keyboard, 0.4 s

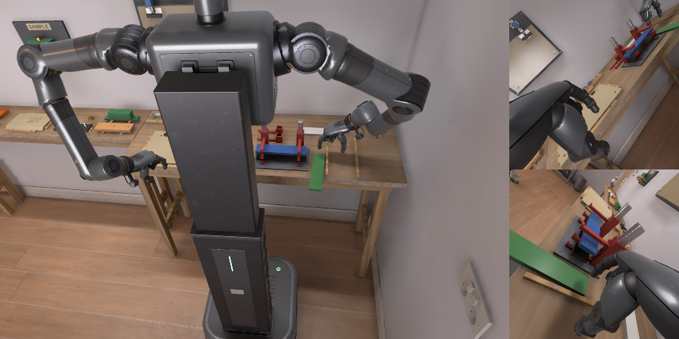R 249 907 1072, -1 100 10, -93 -5 37, 52, tips 17 0 124, 28 92 125, 6 44 75, -13 40 67. L -416 829 891, 11 95 29, -51 30 -81, 32, tips 17 -13 123, 26 -79 125, 6 -44 75, -13 -40 67. Base. Camera 1772, -5 68 73, 100 7 0

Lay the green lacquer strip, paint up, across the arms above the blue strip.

R> a7 r16 s47 k10 q1 j2
